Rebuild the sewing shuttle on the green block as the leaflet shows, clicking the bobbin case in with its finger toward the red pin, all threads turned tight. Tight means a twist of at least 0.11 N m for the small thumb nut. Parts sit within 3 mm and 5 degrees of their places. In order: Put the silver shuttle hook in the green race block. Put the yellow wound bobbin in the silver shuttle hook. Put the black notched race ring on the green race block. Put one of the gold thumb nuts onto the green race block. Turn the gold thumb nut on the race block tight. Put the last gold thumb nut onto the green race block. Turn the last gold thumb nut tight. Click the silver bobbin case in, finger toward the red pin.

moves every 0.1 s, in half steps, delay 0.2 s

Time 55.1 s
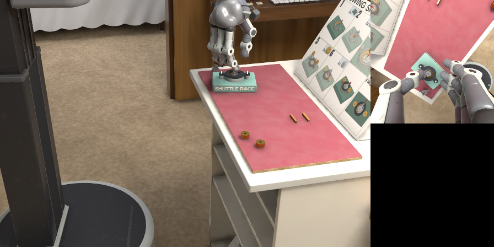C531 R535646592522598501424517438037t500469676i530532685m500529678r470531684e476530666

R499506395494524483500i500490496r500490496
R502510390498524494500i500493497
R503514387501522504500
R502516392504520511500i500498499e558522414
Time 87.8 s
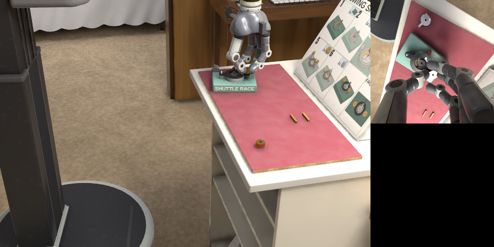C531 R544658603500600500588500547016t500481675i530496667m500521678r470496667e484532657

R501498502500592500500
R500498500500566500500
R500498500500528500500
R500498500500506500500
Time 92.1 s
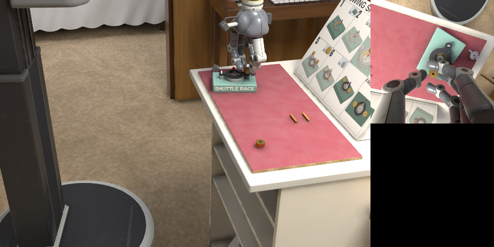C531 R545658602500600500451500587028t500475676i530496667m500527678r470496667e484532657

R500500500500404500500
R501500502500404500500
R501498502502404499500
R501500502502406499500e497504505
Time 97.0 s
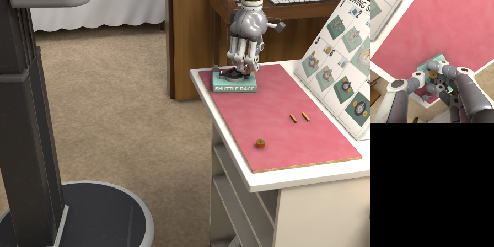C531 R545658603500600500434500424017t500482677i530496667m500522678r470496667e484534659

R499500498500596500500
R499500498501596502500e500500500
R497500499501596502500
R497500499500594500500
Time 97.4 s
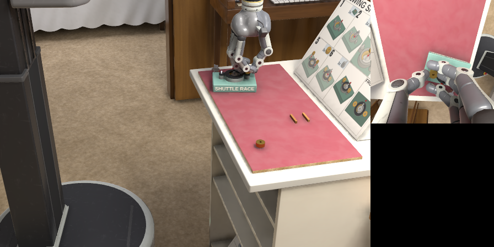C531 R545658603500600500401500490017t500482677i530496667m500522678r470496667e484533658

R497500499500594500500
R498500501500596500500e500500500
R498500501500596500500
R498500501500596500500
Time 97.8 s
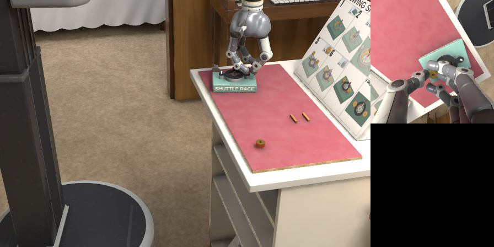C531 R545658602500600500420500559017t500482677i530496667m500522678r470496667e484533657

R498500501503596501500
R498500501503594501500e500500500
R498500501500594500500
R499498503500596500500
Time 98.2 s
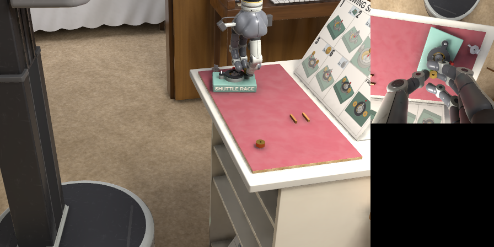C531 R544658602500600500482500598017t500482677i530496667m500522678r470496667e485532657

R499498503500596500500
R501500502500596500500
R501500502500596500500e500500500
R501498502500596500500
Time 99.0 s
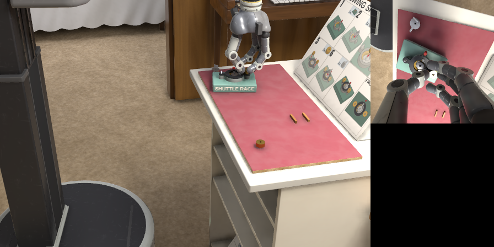C531 R544658603500600500597500526017t500481677i530496667m500522678r470496667e484532657

R500498500499562498500
R500500500501522497500
R500500500500504500500
hold
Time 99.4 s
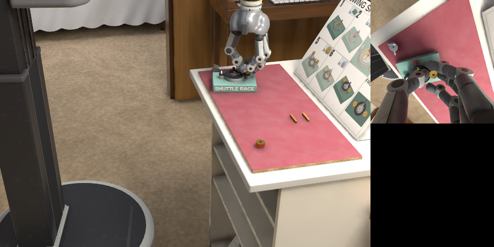C531 R544658603500600500593500464017t500481677i530496667m500522678r470496667e484531657

R500498500500500500500
Rt500492500m500504500
R499500498t500492499m500506500
Rt500494498m500505499
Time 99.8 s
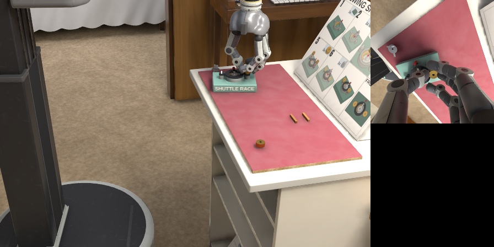C531 R544658603500600500593500462017t500482677i530496667m500522678r470496667e484531657

R500500500t500494499m500504500
Rt500498500m500501500
Rt500500501m500499501
hold
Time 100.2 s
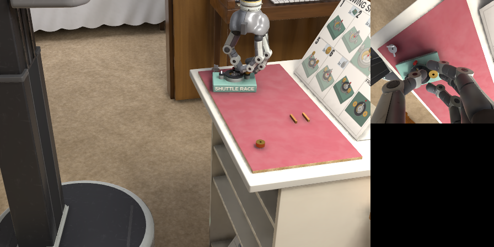C531 R544658603500600500593500462031t500474675i530496667m500528677r470496667e484531657

Rt500502500
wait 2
R499496498500458500500
R499494498500418500500e499500503
R499496498500406500500
R499500498500406500500
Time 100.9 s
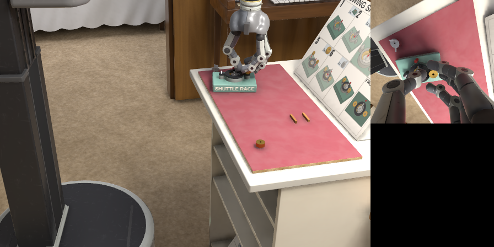C531 R544658603500600500599500484028t500475676i530496667m500527678r470496667e484531657

R501500497500404500500
R501500497500404500500e500502500
R501500497500406500500
R502500499500406500500e501506502
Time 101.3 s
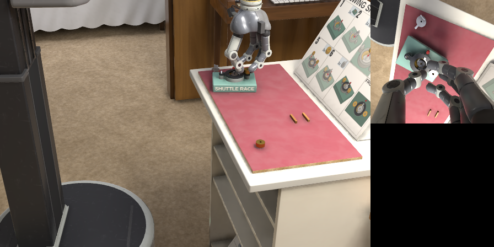C531 R544657603500600500584500555028t500475676i530496667m500527678r470496667e484531657

R502498499500406500500
R500500500500406500500
R500500500500406500500
R502500499500404500500e499506504
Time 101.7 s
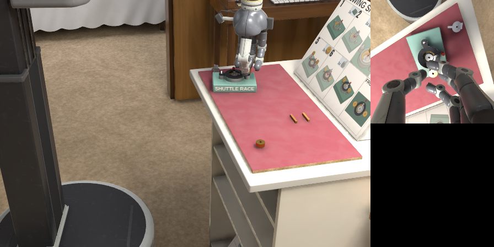C531 R544657602500600500526500597028t500475676i530496667m500527678r470496667e484532657

R502500499500404500500
R501500502500406500500
R500500500500406500500
R502500499500406500500
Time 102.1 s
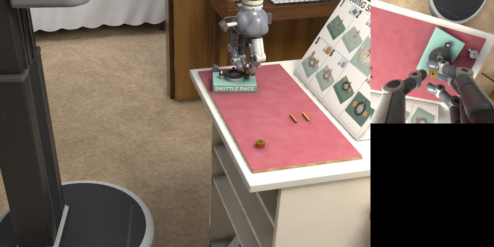C531 R544657602500600500453500589028t500475676i530496667m500527678r470496667e484532657

R503500501500406500500e497506505
R501500502500404500500
R499500503499404498500
R501500502499406498500
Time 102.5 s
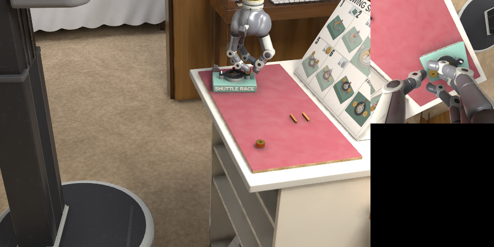C531 R545658603499600500406500534028t500475676i530496667m500527678r470496667e484533657

R500500500500406500500e499506504
R498500501500406500500
R499500503500406500500
R499498503500406500500
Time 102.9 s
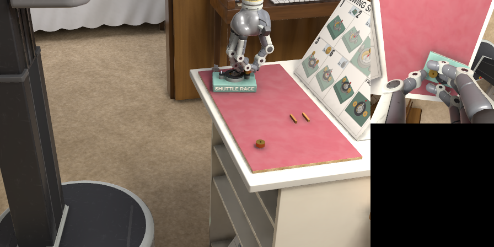C531 R545658603500600500408500462028t500475676i530496667m500527678r470496667e484533658

R498500501500404500500e497504505
R498500501500404500500
R498500501500406500500
R498498501500406500500e497504505
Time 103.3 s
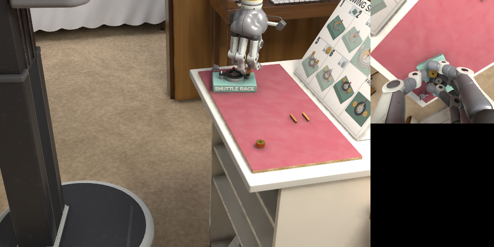C531 R544658603500600500457500409028t500475676i530496667m500527678r470496667e484534659

R497500499500406500500
R498502501500406500500
R497504499500406500500
R497504499500408500500e499508504
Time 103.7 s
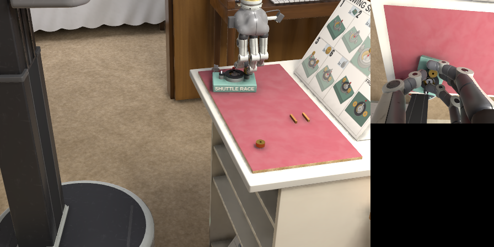C531 R544657603500600500529500404028t500475676i530496667m500527678r470496667e483534660

R499502498500438500500
R500502500500476500500
hold
hold
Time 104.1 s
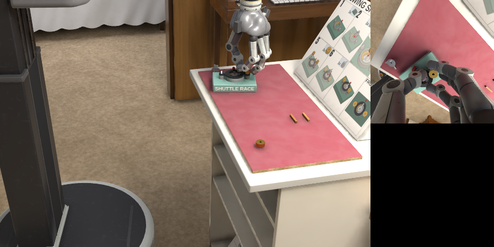C531 R544658603500600500575500434028t500475676i530496667m500527678r470496667e483535660

Rt500506500m500494500
Rm500491498
Rm500491498
Rt500503500m500490497
Rt500503500m500490497
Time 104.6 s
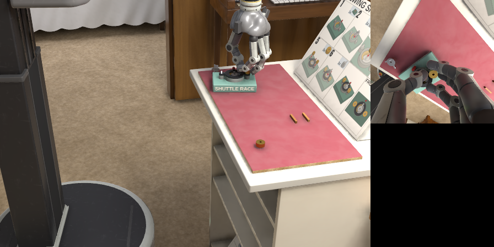C531 R544658603500600500576500434021t500478676i530496667m500523678r470496667e483536660

Rt500505499
Rt500507499
Rt500508498
Rt500508497
Rt500508497
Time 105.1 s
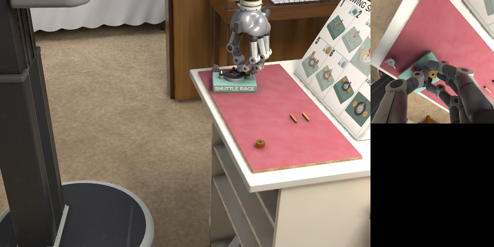C531 R544658603500600500575500434018t500480676i530496667m500521678r470496667e483536660

hold
hold
R502500499500540500500
R502500499500582500500
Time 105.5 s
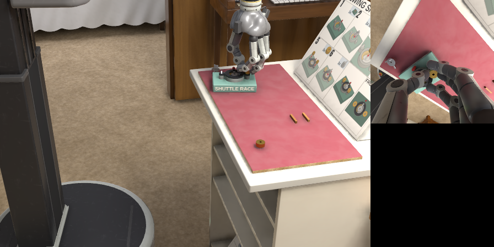C531 R544658603500600500575500434017t500482676i530496667m500522678r470496667e483535660

R502500499500594500500e501498497
R502500499500592500500
R502500499500592500500
R502498499500592500500
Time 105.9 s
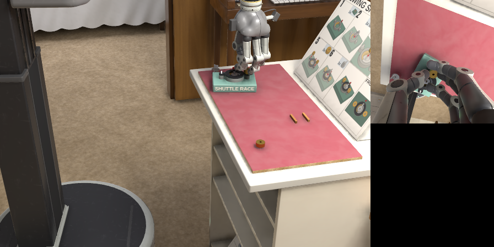C531 R544658603500600500535500406017t500481676i530496667m500522678r470496667e483535660

R502498499500592500500e500500500
R502500499500594500500
R501500497500594500500
R501500497500592500500
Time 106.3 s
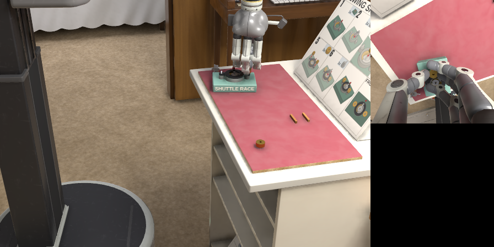C531 R544658604500600500465500406017t500482676i530496667m500522678r470496667e484534659

R499500498500594500500e500500500
R499500498500594500500
R499500498500592500500
R499500496500592500500
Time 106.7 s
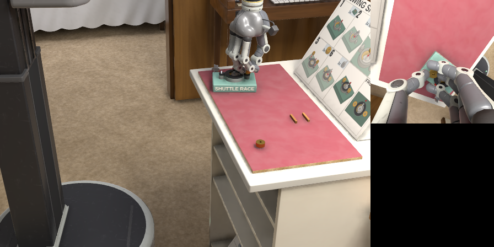C531 R545658603500600500411500454017t500482676i530496667m500522678r470496667e484534658

R499500496500592500500e500502500
R499500498501594502500
R497500499501594502500
R497500499500594500500
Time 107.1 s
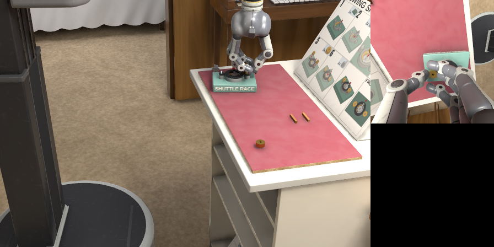C531 R545658603500600500403501524016t500482676i530496667m500521678r470496667e484533658

R497500499500592500500
R497500499500592500500e501502502
R497500499500594500500t500499500
R498502501500594500500t500499499
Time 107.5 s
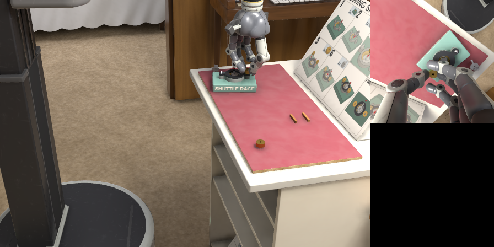C531 R545658602500600500443500582016t500482676i530496667m500522678r470496667e485532657

R500502500500594500500
R501500497500586500500e500502500
R501500497500552500500t500503499
R503500497500518500500t500506498
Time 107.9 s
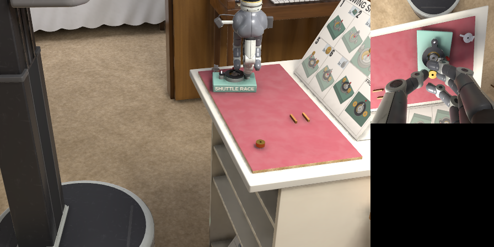C531 R544658603500600500512500599017t500479676i530496667m500520677r470496667e484532657

hold
R505500496500500500500
Rt500502500
Rt500503500
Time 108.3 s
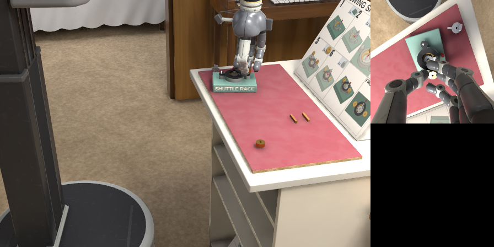C531 R543658603500600500535500594017t500480676i530496667m500520677r470496667e484532657

Rt500497500m500506500
Rt500494499m500505499
R503500497t500492499
Rt500494499m500505499
Rt500499500m500503501
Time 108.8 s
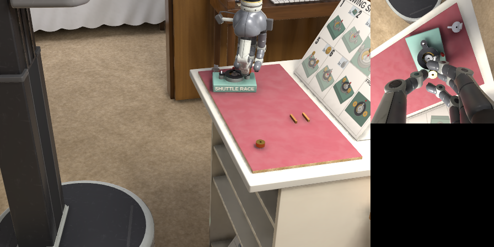C531 R544658602500600500535500594023t500477676i530496667m500524677r470496667e485532657

Rt500502501m500501502
hold
hold
hold
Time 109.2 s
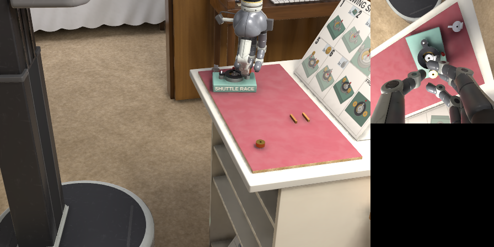C531 R544658602500600500535500594030t500474676i530496667m500527678r470496667e485532657

Rt500501500
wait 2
R500496500500460500500
R501494497500418500500
R502496499500406500500e499502503
R502498499500406500500
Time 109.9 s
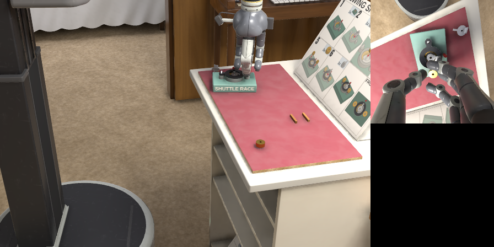C531 R544658602500600500514500599028t500475676i530496667m500527678r470496667e485532657

R501500502500406500500
R503500501500406500500e499502503
R502500499500406500500
R501500502500406500500
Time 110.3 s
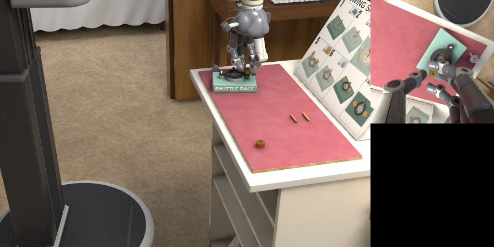C531 R544657602500600500444500583028t500475676i530496667m500527678r470496667e484532657

R501500502502406499500e499506504
R501500502502406499500
R501500502500406500500
R501500502500406500500
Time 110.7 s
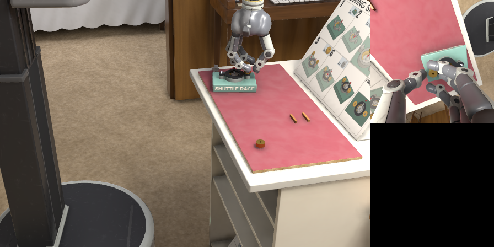C531 R545657603500600500403500524028t500475676i530496667m500527678r470496667e484533657

R498500501499406498500
R498500501499406498500
R499500503500408500500e497504505
R499500503500406500500
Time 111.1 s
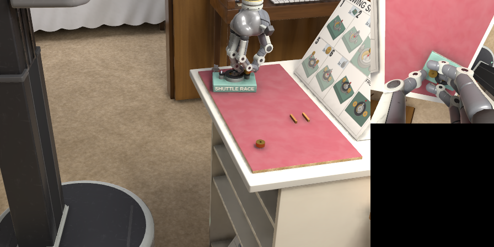C531 R545658603500600500412500452028t500475676i530496667m500527678r470496667e484533658

R498500501500406500500
R497498499500406500500e497504505
R497500499500406500500
R498500501500406500500
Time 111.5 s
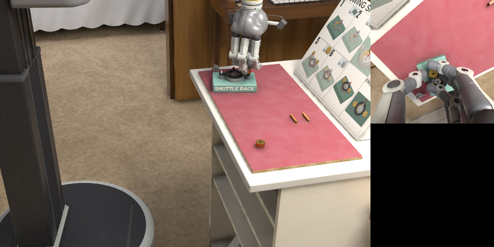C531 R544657603500600500466500406028t500475676i530496667m500527678r470496667e484533659

R498500501500406500500
R498502501500408500500e499506504
R498504501500412500500
R500504500500446500500
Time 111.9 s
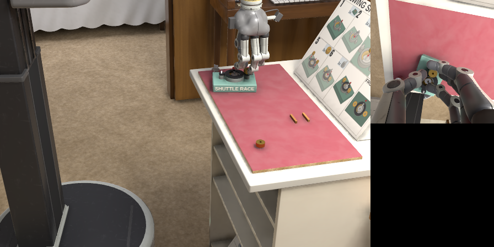C531 R544658603500600500538500408028t500475676i530496667m500527678r470496667e483534659

hold
R499500498
R499500498500500500500
hold
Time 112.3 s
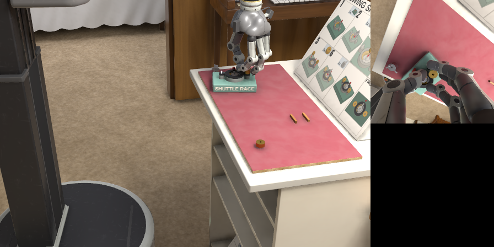C531 R544658603500600500566500425028t500475676i530496667m500527678r470496667e483535660

hold
Rt500506500m500495501
Rm500491498
Rm500490497
Rm500490497
Rt500503499m500490496
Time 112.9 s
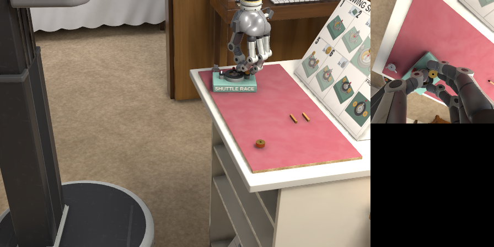C531 R544658603500600500566500425019t500479676i530496667m500522678r470496667e483535660

Rt500505499
Rt500506498
Rt500508498m500491497
Rt500509497
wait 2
R500500500500540500500
R501500502500582500500
R503500501500594500500e501500497
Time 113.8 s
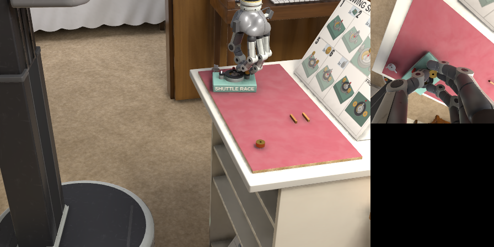C531 R544658603500600500563500422016t500481676i530496667m500521678r470496667e483535660

R504500501500594500500t500500499
R506500500500594500500
R502500499500594500500
R500500500500594500500t500502499e500500500
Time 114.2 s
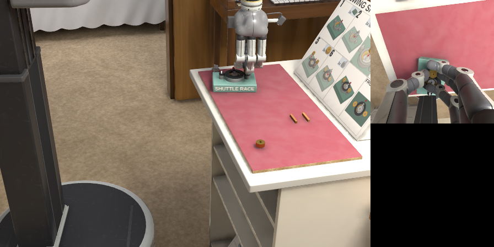C531 R544658603500600500496500400017t500481676i530496667m500521677r470496667e484534659

R501500502500592500500t500505499
R501500502500592500500t500507498
R502500499500594500500
R502502499500594500500e500500500
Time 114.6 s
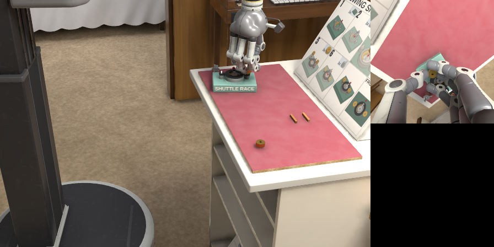C531 R545658603500600500431500428016t500480676i530496667m500519677r470496667e484534658

R500502500500594500500t500502500
R501504502500594500500t500502500
R502504499500594500500t500503500
R501502497500594500500e502504499
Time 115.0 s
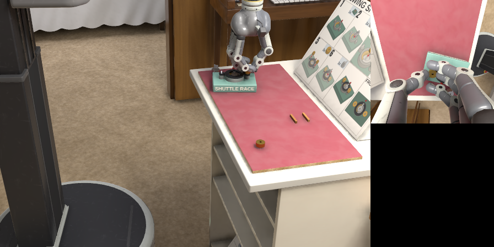C531 R545658603500600500400500492015t500480676i530496667m500519677r470496667e484533658

R500504500500594500500t500506499
R501504504500594500500t500507498
R503504501500594500500
R501504497500590500500t500501499
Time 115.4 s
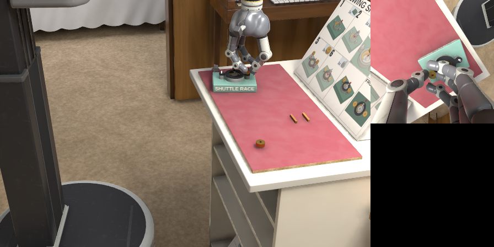C531 R544658602500600500421500561015t500481677i530496667m500519677r470496667e485533657

R499504498500560500500t500501498
R503504501500524500500t500502497
Rt500503497e499508504
Rt500505497
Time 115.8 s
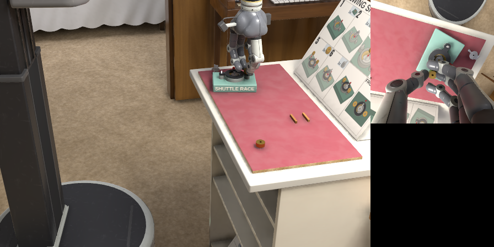C531 R544658602499600500463500593015t500480676i530496667m500519676r470496667e485532656

Rt500506498
Rt500497500m500506500
Rt500495501m500504499
Rt500493501m500504499
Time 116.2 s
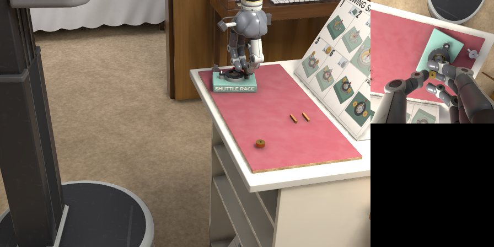C531 R544658602499600500464499593015t500481675i530496667m500519676r470496667e485532657

Rm500505499
Rt500499500m500506500
Rt500502500m500504501
Rt500502500m500500502
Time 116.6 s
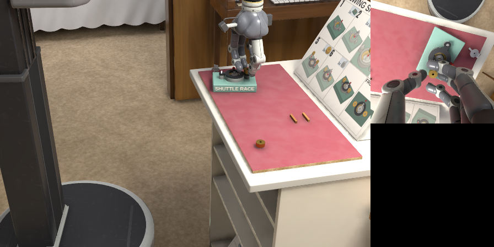C531 R545658602500600500464500593027t500475675i530496667m500525675r470496667e485533657

Rt500501500
Rt500499501m500499502
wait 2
R500498500500460500500
R500494500499420498500
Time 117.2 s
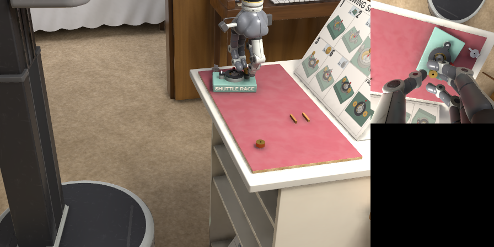C531 R544658602500600500464500593028t500475676i530496667m500527678r470496667e485533657

R502496499499406498500
R501498502500406500500e499502503
R501500502500408500500
R501500502500406500500
